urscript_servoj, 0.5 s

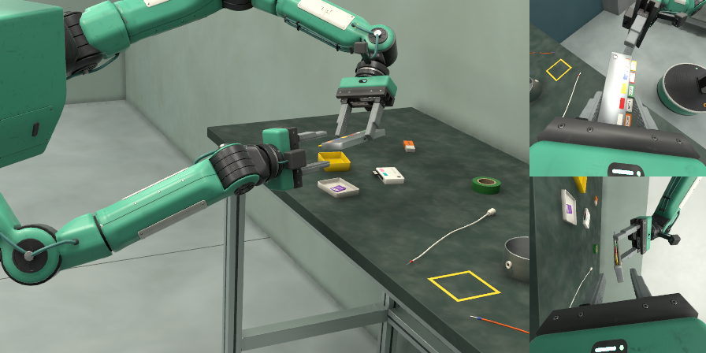R joints 47 -13 -42 72 -109 34 35, 659 309 1017, 29 96 -2, -22 8 97, 46. L joints -56 124 36 71 -16 69 -109, 668 433 1022, 14 -70 -70, -98 2 -21, 57. Torso joints 587. Camera 1418 -1087 1553, -50 79 -35, 84 54 3
servoj([0.8137, -0.2211, -0.7395, 1.2617, -1.9074, 0.5879, 0.6128]) # right
rq_move(149) # right
servoj([-0.9797, 2.1695, 0.6327, 1.2350, -0.2762, 1.2037, -1.9106]) # left
rq_move(123) # left
set_torso([0.587])

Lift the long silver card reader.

servoj([0.9314, -0.2679, -0.8340, 1.0759, -1.7280, 0.4866, 0.5061]) # right
servoj([-0.9802, 2.1688, 0.6333, 1.2357, -0.2756, 1.2033, -1.9115]) # left
rq_move(137) # left
